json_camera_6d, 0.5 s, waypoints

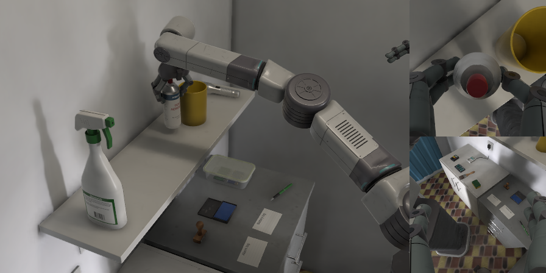R 584 -201 1224, -71 70 2, -45 -48 76, 126, tips 0 -75 146, 12 74 147, -12 74 147. L -103 -129 1334, -14 61 78, 91 -23 35, 45, tips 0 32 145, 12 -30 146, -12 -31 147. Camera 753, -1 -84 -54
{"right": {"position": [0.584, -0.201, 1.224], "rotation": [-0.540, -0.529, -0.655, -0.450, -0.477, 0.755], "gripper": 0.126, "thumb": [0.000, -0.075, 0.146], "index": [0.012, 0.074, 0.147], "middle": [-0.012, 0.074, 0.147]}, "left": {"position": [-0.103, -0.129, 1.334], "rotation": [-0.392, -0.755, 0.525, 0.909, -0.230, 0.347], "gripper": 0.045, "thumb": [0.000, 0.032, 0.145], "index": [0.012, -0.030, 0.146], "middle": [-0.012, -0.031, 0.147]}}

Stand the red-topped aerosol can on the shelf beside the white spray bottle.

{"right": {"position": [0.583, -0.202, 1.225], "rotation": [-0.539, -0.529, -0.656, -0.450, -0.477, 0.755], "gripper": 0.126, "thumb": [0.000, -0.075, 0.146], "index": [0.012, 0.074, 0.147], "middle": [-0.012, 0.074, 0.147]}, "left": {"position": [-0.111, -0.115, 1.312], "rotation": [-0.437, -0.744, 0.506, 0.885, -0.257, 0.387], "gripper": 0.030, "thumb": [0.000, 0.017, 0.141], "index": [0.012, -0.019, 0.144], "middle": [-0.012, -0.018, 0.144]}}
